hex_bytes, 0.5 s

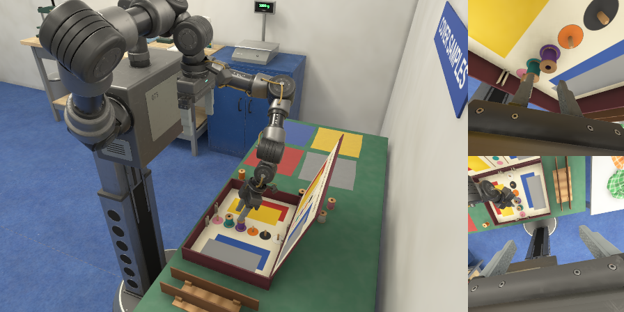R -87 390 747, 0 100 0, -37 0 -93, 110. L 26 867 910, -42 91 -6, 15 0 -99, 41. Base. Camera 1752, 0 56 83, 100 0 0

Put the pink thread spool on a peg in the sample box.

8008008008008008000008987A573C7657FB6EFA06800800800
